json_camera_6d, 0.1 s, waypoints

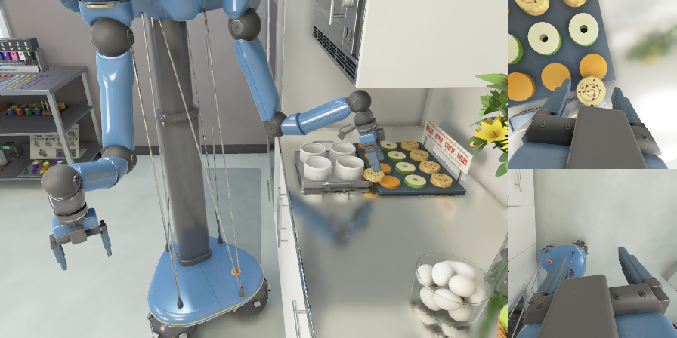R -423 220 900, 1 87 50, -89 24 -40, 94. L 426 -24 1223, 38 87 31, -40 46 -79, 78. Base. Camera 680, -1 -87 -50
{"right": {"position": [-0.423, 0.220, 0.900], "rotation": [0.463, 0.437, -0.771, -0.886, 0.239, -0.397], "gripper": 0.094}, "left": {"position": [0.426, -0.024, 1.223], "rotation": [0.835, -0.178, -0.521, -0.398, 0.459, -0.794], "gripper": 0.078}, "base": [0.000, 0.000, 0.000]}

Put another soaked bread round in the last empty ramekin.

{"right": {"position": [-0.423, 0.221, 0.900], "rotation": [0.463, 0.436, -0.772, -0.886, 0.239, -0.397], "gripper": 0.094}, "left": {"position": [0.425, -0.016, 1.227], "rotation": [0.835, -0.179, -0.521, -0.398, 0.459, -0.794], "gripper": 0.078}, "base": [0.000, 0.000, 0.000]}
